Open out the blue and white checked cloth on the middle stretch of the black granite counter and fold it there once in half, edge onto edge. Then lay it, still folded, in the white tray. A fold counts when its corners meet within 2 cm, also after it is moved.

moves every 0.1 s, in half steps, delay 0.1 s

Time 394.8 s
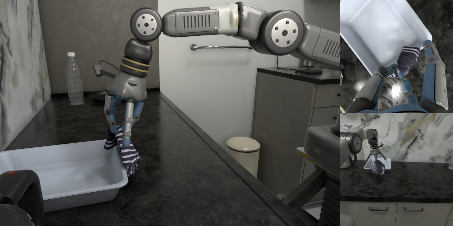C516 R471545385471596497588528537001t500495625i575500622m500510625r415500618e556496391

R567490521503500467500
R566502523503502467500
R560516521502502469500
R555522517501502479500
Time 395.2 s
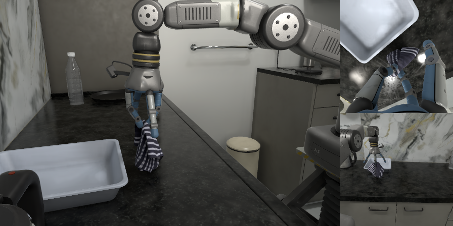C516 R485544390493600500593506537001t500495625i575500622m500510625r415500618e557493393

R548524515501504492500
R548524515501504498500
R551528518500504500500
R557534520500504500500
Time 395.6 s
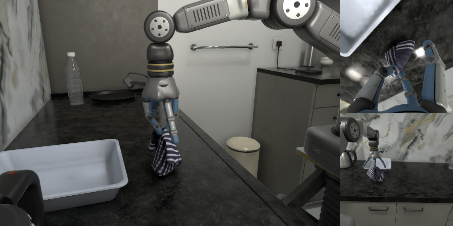C516 R496550393500600500594500535001t500495625i575500622m500510625r415500618e562482394

R559538519500504500500
R559542519500504500500
R557542520501504498500
R555542519501504498500
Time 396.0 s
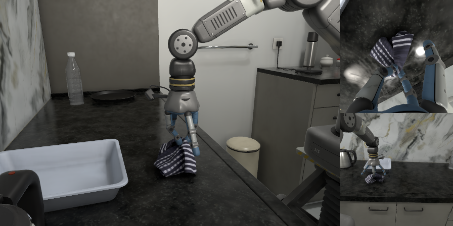C516 R508559397500600500595500532001t500495625i575500622m500510625r415500618e569473396

R554540517
R550534515500502500500
R540528514
R528520510500502500500
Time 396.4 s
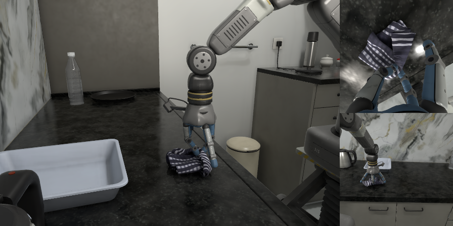C516 R519568400500600500595500530001t500495625i575500622m500510625r415500618e572469398

R515510505
hold
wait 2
R500492500
R496472501498496499500
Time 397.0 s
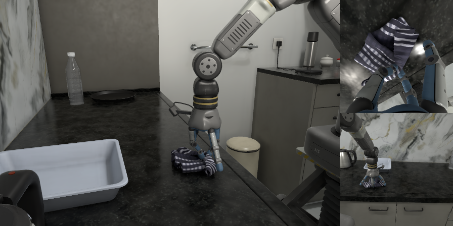C516 R521570401500600500596500529001t500495625i575500622m500510625r415500618e573468398

R489450502498490499500
R483436505500482500500
R478430509500474500500
R475430517500466500500
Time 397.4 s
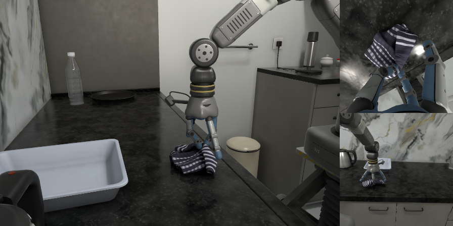C516 R519561401500600500593500536001t500495625i575500622m500510625r415500618e575466399

R472434526500458500500
R472442539500452500500
R472450550500446500500
R471458558500444500500
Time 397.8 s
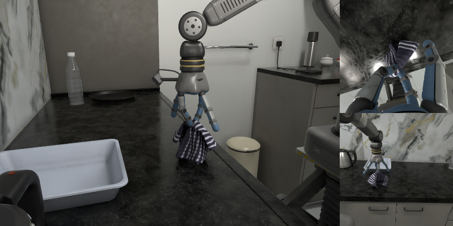C516 R512547406500600500578500563001t500495625i575500622m500510625r415500618e576466401

R472466562500442500500
R474476567499442502500
R477482570499444502500
R481492572500448500500t500515491
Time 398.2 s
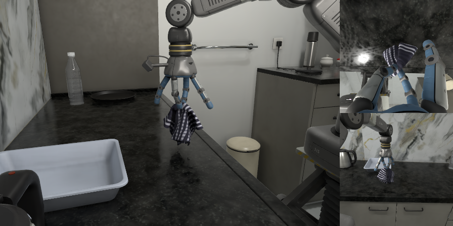C516 R506540420500600500545500589001t500496625i575500622m500510625r415500618e572470406

R484498575500450500500
R486500576500454500500
R486502576500456500500
R487504574502458501500
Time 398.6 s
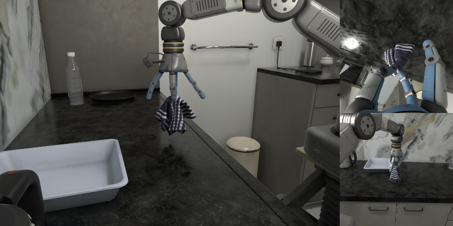C516 R502539436501600499509501600001t500496625i575500622m500510625r415500618e567479414

R489508568501460503500
R503522535499468502500
R516538497500478500500
R525542466502488501500
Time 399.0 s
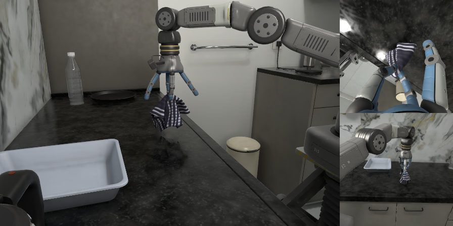C516 R500542448500600499481501598001t500496625i575500622m500510625r415500618e563490421

R526542450
R525538441
R522532438
R523526436
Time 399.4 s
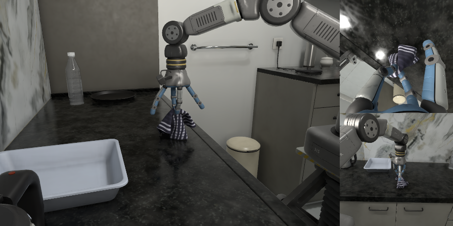C516 R505552439500600500476500597001t500496625i575500622m500510625r415500618e567479416

R523520436
R519514445
R515508457
R511504474
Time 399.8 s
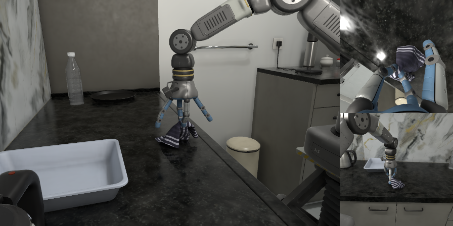C516 R509557425500600500476500597001t500496625i575500622m500510625r415500618e570473410

hold
hold
hold
hold
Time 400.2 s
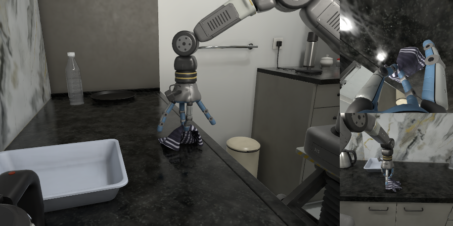C516 R510558422500600500476500597001t500496625i575500622m500510625r415500618e571472408

hold
hold
hold
hold
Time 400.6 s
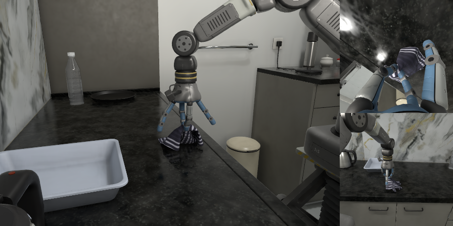C516 R510558422500600500476500597001t500496625i575500622m500510625r415500618e571472408

R503502516
R504510531
R503518535
R501524532
R501526526
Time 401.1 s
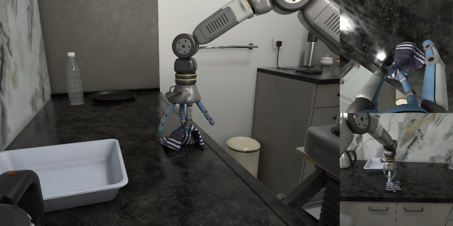C516 R511560427500600500476500597001t500496625i575500622m500510625r415500618e570474411

R502526520
R500516511
hold
hold
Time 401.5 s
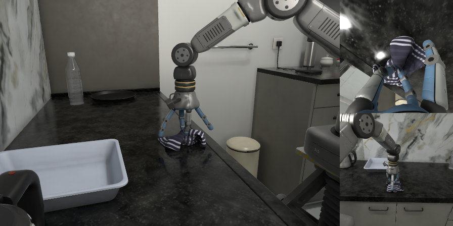C516 R511566431500600500476500597001t500496625i575500622m500510625r415500618e568477413

hold
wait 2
R501498498
hold
hold
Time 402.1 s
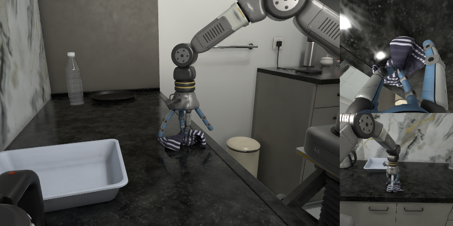C516 R510566431500600500476500597001t500496625i575500622m500510625r415500618e568477413

hold
Rt500510493i502500499m500482489r499500499
Rt500491499i510500494m500502497r495500496
Rt500473500i516500490m500525499r491500493
Rt500466500i513500492m500533499r489500492
Rt500472499i511500493m500530500
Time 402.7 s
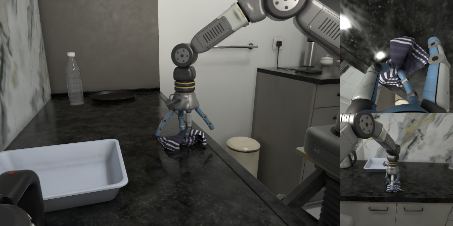C516 R510566431500600500476500597026t500480625i586500616m500519624r410500613e568477413

Rt500484498i507500495
Rt500493499i506500495
Rr498500498
Ri503500497
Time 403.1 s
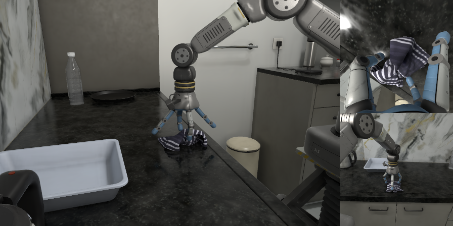C516 R510566431500600500476500597071t500458623i594500611m500543623r405500610e568477413

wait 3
R502486501
R502466501
R503460497500474500500
R507474492500430500500
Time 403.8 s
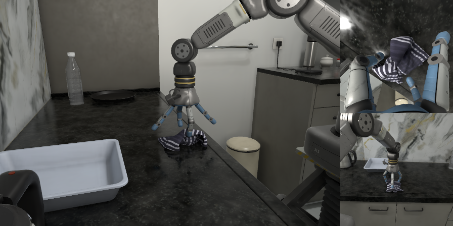C516 R510562431500600500474500596072t500457623i594500611m500543623r405500610e569475413

R509488486498398499500
R509496486498390499500
R509502486500388500500
R509508486499388502500
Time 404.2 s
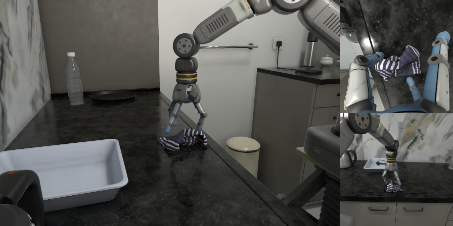C516 R512560428500600500416501554072t500457623i594500611m500543623r405500610e571473411

R512514485499388502500
R511520487500388500500
R508518490500414500500
R504510495500458500500
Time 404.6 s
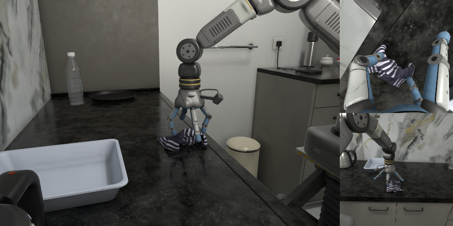C516 R514563425500600500403500475072t500457623i594500611m500543623r405500610e571472410

hold
hold
hold
R503498499t500512500i502500498m500488500
R505498498502500501500
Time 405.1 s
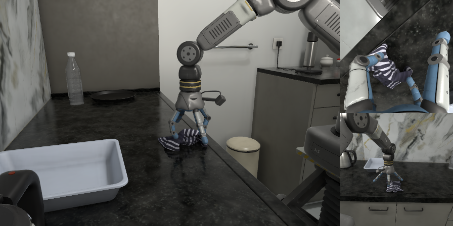C516 R514564425500600500406500465072t500457623i594500611m500543623r405500610e570473410

R506498496504500501500t500512500m500488500
R506498496t500513500i503500497m500487500
R504498495502500501500t500513500m500487500
R504498495503500503500t500511500m500487500
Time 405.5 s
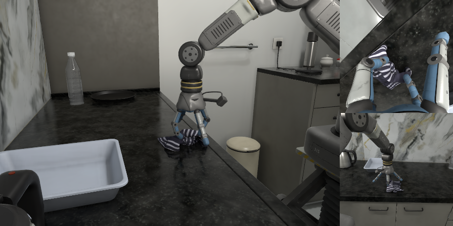C516 R515564424500600502406500465044t500472623i593500611m500530624r405500610e571472409

R506498496t500505498i503500498m500492497r499500499
R506500496502500501500t500509496i501500500m500486494r501500501
R503500497504500501500t500502499i503500497m500496499r499500499
R505498498t500505499i500500499m500493498r499500499
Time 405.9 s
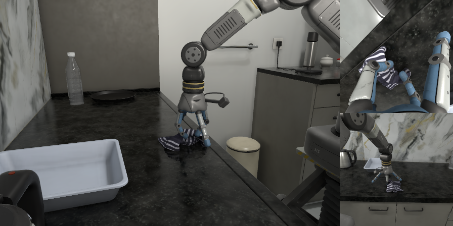C516 R515565423498600504406500465019t500483622i594500610m500516621r406500610e572471408

R506498496502500501500t500506497i498500502m500491496r502500502
R504500495504500501500t500497502i503500497m500504502r498500498
R503506497t500495503i502500498r497500497
R504512499i504500496m500508504
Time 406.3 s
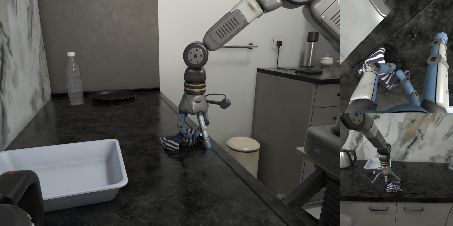C516 R516565422498600506406500465006t500489620i592500612m500509619r407500612e572470407

R504518501t500498501
R503522503
R502520507
R501516509
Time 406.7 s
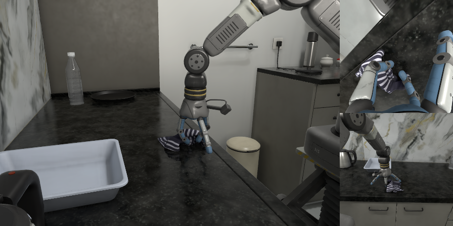C516 R516569422498600507406500465019t500483623i596500609m500516623r404500608e571471407

R499510510
R499506510
R500502506
R501500503
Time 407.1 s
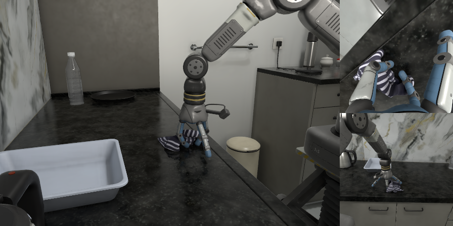C516 R515572423498600506406500465020t500483623i596500608m500516623r404500608e569473408

hold
hold
Rt500494500m500506500
R499498502t500482500m500518500
Rt500471500m500529500
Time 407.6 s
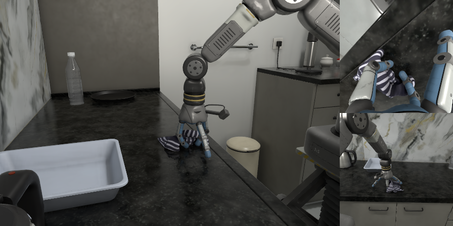C516 R515572424498600507406500465025t500480623i596500608m500519623r404500608e569473408

R499498502t500472500m500530501
R499498502m500521500
R499498502
R497498501
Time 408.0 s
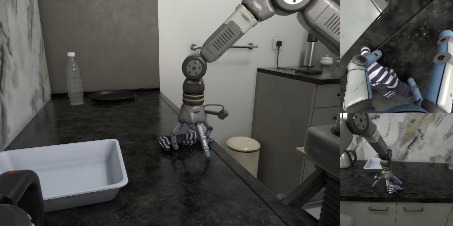C516 R515572424498600507406500465085t500450624i596500608m500549624r404500608e569474408

hold
hold
R500498500t500499500
hold
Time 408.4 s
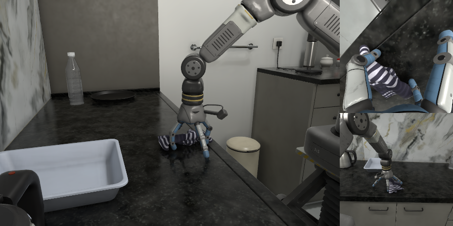C516 R514572424498600507406500465088t500449623i596500608m500551623r404500608e569474408

R499498502
R499498502
R497498501
hold
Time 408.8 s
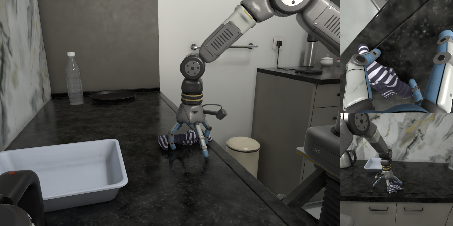C516 R514572424498600507406500465089t500448623i596500608m500551623r404500608e568474408

hold
R499498502
R497496501
hold
R500498500
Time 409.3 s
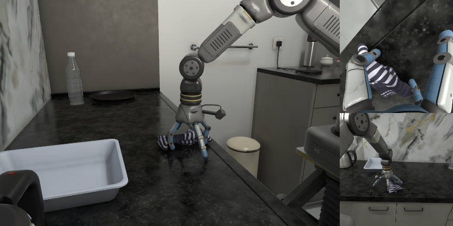C516 R513572424498600507406500465089t500448623i596500608m500551623r404500608e568475408

R499498502
R499498502
R499498502
hold
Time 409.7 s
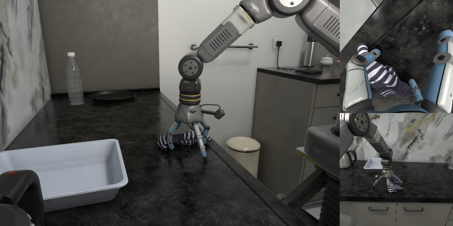C516 R513572424498600507406500465089t500448623i596500608m500551623r404500608e568475408

R500498500
hold
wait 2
R499498502t500488500m500512500
R497498501t500481500m500522500
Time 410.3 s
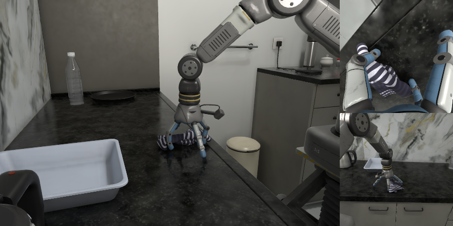C516 R512572424498600507406500465090t500448624i596500608m500551623r404500608e568476408

hold
R498498499m500511499
R498498499t500496499
R497498501
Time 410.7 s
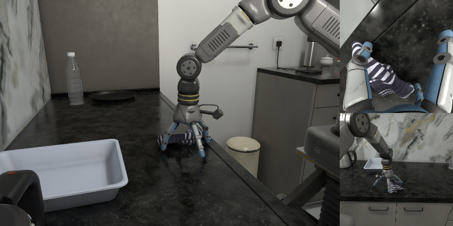C516 R511572424498600507406500465126t500429623i596500608m500573623r404500608e567476408

R497498501
R497498501t500499500
R497498501
R498498499
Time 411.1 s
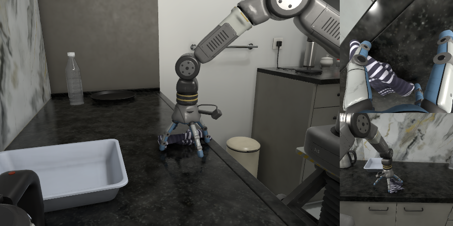C516 R510572424498600507406500465126t500427623i596500608m500573623r404500608e567477408

R498498499
R497498501
R497498501
hold
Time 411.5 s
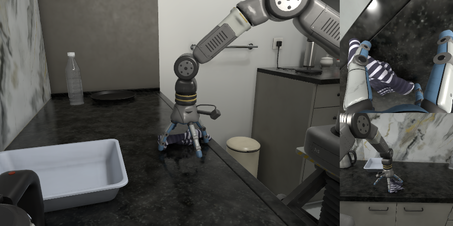C516 R510572424498600507406500465126t500427623i596500608m500573623r404500608e566477408

R498498499
R498494499
R503484497
R508472494
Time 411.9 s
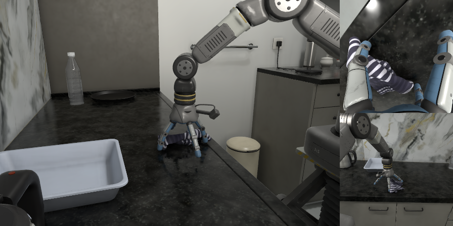C516 R509572424498600507406500465126t500427623i596500608m500573623r404500608e566478408

R507464498496502499500
R501464509492502497500
R495474521491502497500
R495488528491502497500
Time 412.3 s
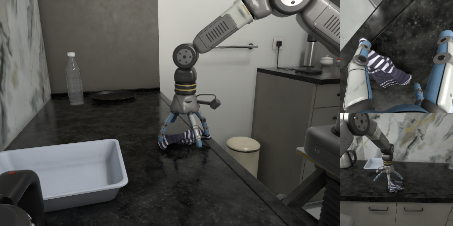C516 R510565425499600503406500466126t500427623i596500608m500573623r404500608e568475409

R498496518
hold
hold
hold
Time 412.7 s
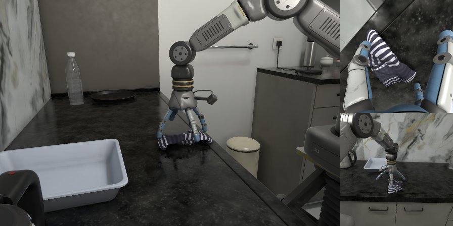C516 R509564428500600500406500467126t500427623i596500608m500573623r404500608e568477411

hold
R511500504500504500500t500505500m500495500
R520504505500506500500
R518508504500506500500t500503500m500499500
R509512503500504500500t500505501i499500501m500493502r502500502
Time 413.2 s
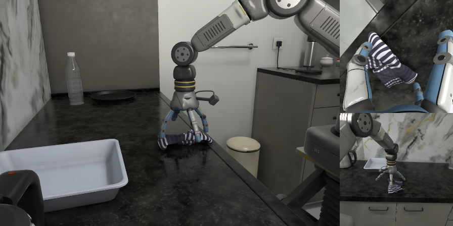C516 R511565428500600500405500469124t500431623i596500608m500568624r404500608e568475411

R506518502t500501500i500500501m500499500r500500501
R504520501t500504501i499500501m500492501r501500501
R504520501t500508502i495500504m500487502r504500503
R504518501t500511502i493500506m500483502r506500505
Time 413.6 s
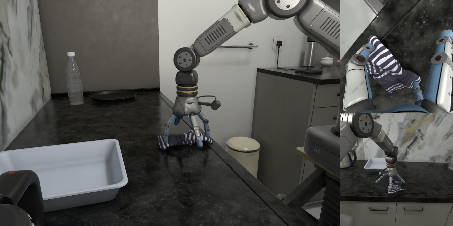C516 R512569428500600500404500471117t500434624i596500608m500565624r404500609e568476412

R504514501t500507501i494500504m500490501r506500505
R502510501t500502499i497500503m500498499r504500503
R502504501m500503499r501500501
Ri502500499m500503499r499500499
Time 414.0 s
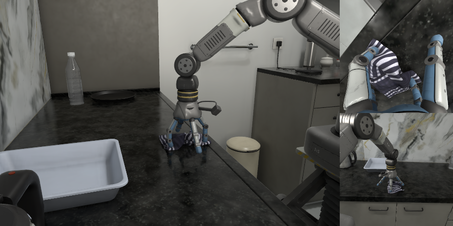C516 R512572428500600500404500471095t500443625i587500616m500552626r412500616e567478412

Rt500501499m500502499r497500498
Ri503500498r497500497
Ri503500497
R501502498t500497500m500504500r497500497
Rt500491500i503500497m500511500r496500497
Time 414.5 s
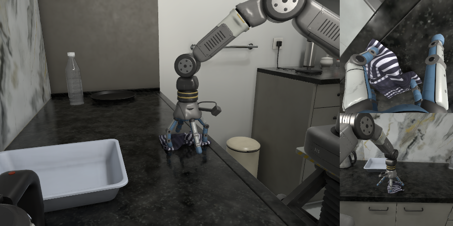C516 R512573428500600500404500471097t500443624i589500615m500554624r412500616e567478412

R499502497t500488500i504500497m500516499r490500492
R499502497t500488499m500514498r491500493
R499500497t500491499m500511498
R499500497t500495498i503500497m500507498
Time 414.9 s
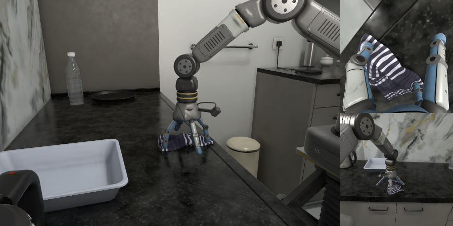C516 R512573428500600500404500471125t500430623i591500613m500569623r405500610e567478412

R499500497i503500497
R499498497i503500497
R499500497i506500494
R499502497i507500494m500501500
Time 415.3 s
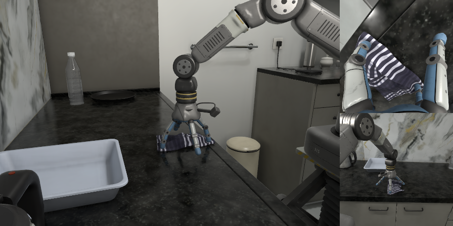C516 R511573427500600500404500471126t500427622i591500613m500573622r404500608e566479412

R499500497
R499502497t500501501i503500497m500499501
R501502498i501500499
Rt500502501m500498500
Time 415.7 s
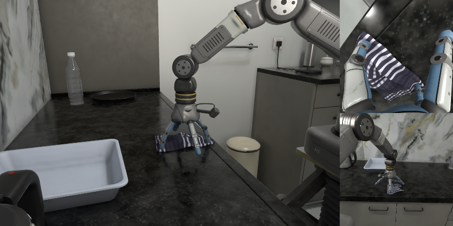C516 R511573427500600500404500471126t500426622i596500609m500573623r404500608e566479412

Rt500502501m500498500
Rt500503502
R503502499500502500500m500497501
R504504495500508500500t500504502
R507504487500516500500
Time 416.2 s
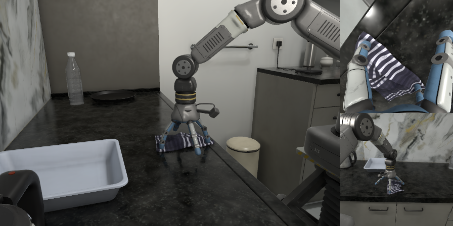C516 R511573426500600500404500472126t500427623i596500608m500573622r404500608e566479411

R509504480500526500500t500504501m500496502
R514504473500532500500t500505501
R516504472500536500500m500495502
R519504471500536500500
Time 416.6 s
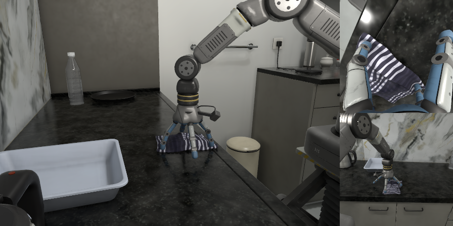C516 R512573422500600501400500492126t500429623i596500608m500573622r404500608e566477409

R520504473499536502500m500494502
R522504474497538501500m500494502
R522504474498536499500m500494502
R524504474500536500500m500494502
